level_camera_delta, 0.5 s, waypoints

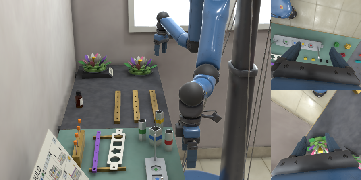R 146 732 2248, -5 100 7, -69 1 -72, 60. L 166 700 1052, 0 100 0, 2 0 -100, 94. Base. Camera 1729, -1 40 92, 100 1 0

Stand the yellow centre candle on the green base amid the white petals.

done
